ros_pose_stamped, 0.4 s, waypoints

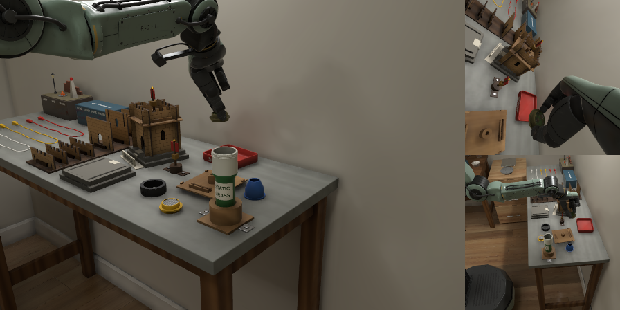R 757 6 171, 28 -23 -93, 62 78 0, 19, tips 20 30 148, 20 81 150, 8 54 76, -13 52 68. Base. Camera 34 -608 405, 74 58 -34, 62 -79 -1
pose: {position: {x: 0.7573, y: 0.0065, z: 0.1709}, orientation: {x: 0.324, y: 0.928, z: -0.063, w: 0.173}}
gripper: {position: 0.0186}
thumb: {thumb_x: 0.0197, thumb_y: 0.0296, thumb_z: 0.1484}
index: {index_x: 0.0201, index_y: 0.0809, index_z: 0.1497}
middle: {middle_x: 0.0082, middle_y: 0.0538, middle_z: 0.0765}
ring: {ring_x: -0.0135, ring_y: 0.0515, ring_z: 0.0683}
base: {forward: 0.0000, left: 0.0000, turn_left: 0.000}

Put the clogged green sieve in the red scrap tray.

pose: {position: {x: 0.8174, y: 0.0385, z: 0.1548}, orientation: {x: 0.314, y: 0.930, z: -0.059, w: 0.182}}
gripper: {position: 0.0036}
thumb: {thumb_x: 0.0196, thumb_y: 0.0397, thumb_z: 0.1472}
index: {index_x: 0.0212, index_y: 0.0713, index_z: 0.1479}
middle: {middle_x: 0.0081, middle_y: 0.0538, middle_z: 0.0763}
ring: {ring_x: -0.0134, ring_y: 0.0516, ring_z: 0.0680}
base: {forward: -0.0001, left: 0.0000, turn_left: 0.000}
